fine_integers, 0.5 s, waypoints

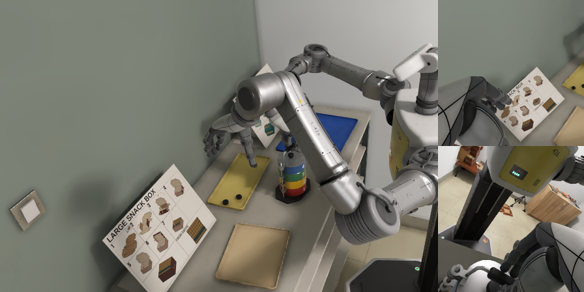R 485 -168 1040, 0 0 -100, -80 60 0, 17, tips 15 31 134, 27 63 136, 7 65 136, -11 46 61. L 603 350 1392, 0 -1 -100, -87 50 0, 104, tips 9 10 133, 25 -112 135, 7 -113 135, -11 -113 131. Base. Camera 428 1164 1995, 21 -80 -56, -98 -15 -15
48523,-16789,103990,13944,-28105,-44,1728,1526,3068,13441,2652,6330,13604,718,6502,13550,-1084,4625,6054,60341,35020,139163,15733,-27162,85,10370,877,993,13308,2488,-11243,13486,650,-11259,13530,-1131,-11319,13130,0,0,0

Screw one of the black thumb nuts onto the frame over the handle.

48430,-16765,106908,13947,-28099,-36,4443,1386,1963,13422,2551,8007,13556,720,7996,13500,-1078,4352,7021,60319,35034,139174,15733,-27160,105,10370,877,993,13309,2488,-11243,13486,650,-11259,13530,-1131,-11319,13130,-3,0,-1
